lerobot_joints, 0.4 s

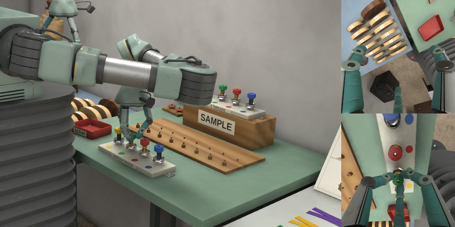R joints 79 47 -81 137 -135 118 84, 347 -190 68, 0 0 -100, -82 58 0, 23, tips 0 -19 147, 19 4 147, -14 14 146. L joints 121 51 -95 120 -104 118 -60, 382 231 260, 0 0 -100, 0 -100 0, 142, tips 0 82 147, 71 -41 147, -71 -41 147. Torso joints 301. Base. Camera -494 -1268 559, 64 70 -30, 75 -66 4
{"right_j1.pos": 79.1, "right_j2.pos": 47.4, "right_j3.pos": -81.0, "right_j4.pos": 136.8, "right_j5.pos": -134.6, "right_j6.pos": 118.3, "right_j7.pos": 83.9, "right_grip.pos": 16, "right_thumb_x.pos": 0.0, "right_thumb_y.pos": -19.0, "right_thumb_z.pos": 147.3, "right_index_x.pos": 19.0, "right_index_y.pos": 4.2, "right_index_z.pos": 146.7, "right_middle_x.pos": -13.6, "right_middle_y.pos": 13.9, "right_middle_z.pos": 145.9, "left_j1.pos": 121.2, "left_j2.pos": 50.7, "left_j3.pos": -95.5, "left_j4.pos": 120.5, "left_j5.pos": -103.6, "left_j6.pos": 118.5, "left_j7.pos": -59.7, "left_grip.pos": 100, "left_thumb_x.pos": 0.0, "left_thumb_y.pos": 82.0, "left_thumb_z.pos": 146.6, "left_index_x.pos": 71.1, "left_index_y.pos": -41.0, "left_index_z.pos": 146.5, "left_middle_x.pos": -71.1, "left_middle_y.pos": -41.0, "left_middle_z.pos": 146.5, "t1.pos": 301.2, "forward.pos": 0.0, "left.pos": 0.0, "turn_left.pos": 0.0}

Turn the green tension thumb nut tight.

{"right_j1.pos": 85.6, "right_j2.pos": 47.0, "right_j3.pos": -76.5, "right_j4.pos": 137.5, "right_j5.pos": -127.3, "right_j6.pos": 123.1, "right_j7.pos": 83.2, "right_grip.pos": 41, "right_thumb_x.pos": 0.0, "right_thumb_y.pos": -37.8, "right_thumb_z.pos": 146.5, "right_index_x.pos": 32.9, "right_index_y.pos": 18.5, "right_index_z.pos": 146.8, "right_middle_x.pos": -31.7, "right_middle_y.pos": 19.6, "right_middle_z.pos": 146.4, "left_j1.pos": 121.2, "left_j2.pos": 50.7, "left_j3.pos": -95.5, "left_j4.pos": 120.4, "left_j5.pos": -103.6, "left_j6.pos": 118.5, "left_j7.pos": -59.8, "left_grip.pos": 100, "left_thumb_x.pos": 0.0, "left_thumb_y.pos": 82.0, "left_thumb_z.pos": 146.6, "left_index_x.pos": 71.1, "left_index_y.pos": -41.0, "left_index_z.pos": 146.5, "left_middle_x.pos": -71.1, "left_middle_y.pos": -41.0, "left_middle_z.pos": 146.5, "t1.pos": 301.2, "forward.pos": 0.0, "left.pos": 0.0, "turn_left.pos": 0.0}
